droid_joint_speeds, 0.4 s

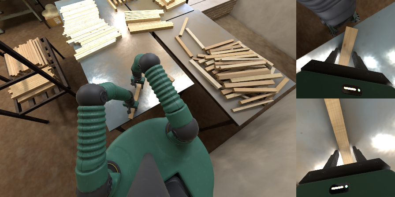R joints 0 65 -3 83 4 32 38, 556 -209 21, 0 0 -100, 67 74 0, 54. L joints -28 59 12 102 -29 22 19, 392 -61 21, -1 0 -100, 67 74 0, 54. Torso joints 628. Base. Head -30 66. Camera 86 -31 891, 34 -20 -92, -51 -86 0

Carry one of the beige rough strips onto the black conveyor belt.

[0.00, 0.01, 0.00, 0.00, 0.00, 0.00, 0.00, 0.87, -0.01, 0.00, -0.02, 0.01, 0.00, -0.03, 0.01, 0.88, -0.001, 0.000, 0.000, 0.000, 0.00, 0.00]
